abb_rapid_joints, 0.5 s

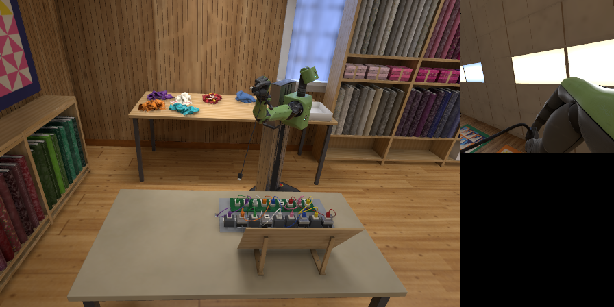R joints 51 97 55 -14 16, 254 -878 1467, 9 -100 3, 44 7 90, 6, tips 15 31 124, 16 59 125, 7 45 63, -10 43 55. Torso joints 602. Base. Camera 985 -1914 1801, -56 68 -47, 75 66 6
MoveAbsJ [51.2,96.8,55.1,-14.4,16.5], vmax, fine, tool0;
g_MoveTo 5.9;
Set_thumb [14.9,30.9,124.3];
Set_index [16.1,58.8,125.4];
Set_middle [6.8,44.9,62.5];
Set_ring [-10.1,43.4,55.3];
Set_torso [601.6];
Set_base [0.0,0.0,0.0];

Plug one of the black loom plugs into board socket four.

MoveAbsJ [51.2,96.7,55.5,-14.9,16.3], vmax, fine, tool0;
g_MoveTo 0.0;
Set_thumb [17.9,43.9,120.3];
Set_index [17.5,47.2,121.2];
Set_middle [6.7,44.9,63.3];
Set_ring [-10.1,43.5,55.2];
Set_base [9.3,-0.1,-1.0];
